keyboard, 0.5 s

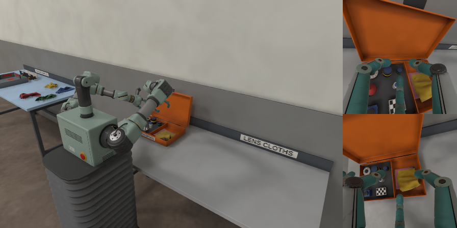R -63 686 1566, 31 81 51, 30 42 -86, 73, tips 0 -45 146, 39 22 146, -38 22 146. L -184 732 1711, 73 48 49, 68 -62 -39, 46, tips 0 31 146, 27 -16 147, -27 -15 147. Base. Camera 966, 0 43 90, 100 -1 0

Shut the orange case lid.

R> a29 r52 w20 i2 q7 l8 L> r27 w48 i13 e5 l9 x1
